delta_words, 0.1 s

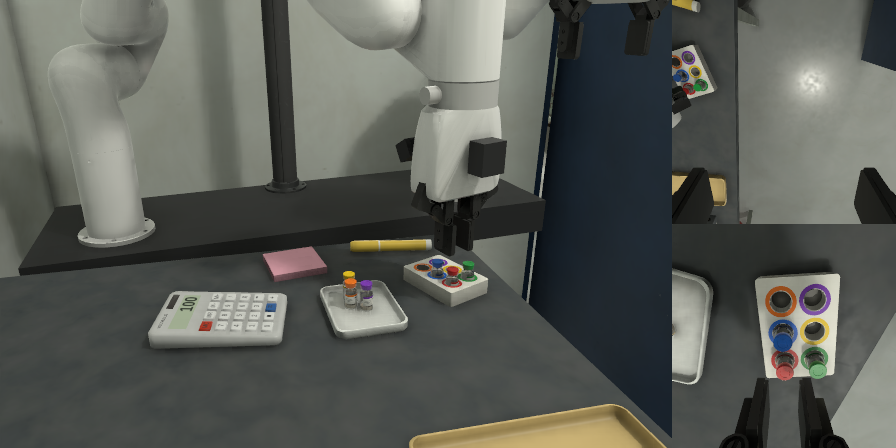R 137 243 593, 0 100 0, 87 0 49, 20. L 315 39 660, 0 100 0, 96 0 28, 89. Camera 1084, -1 36 93, 100 2 0

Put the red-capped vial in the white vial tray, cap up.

R down 12 L right 0
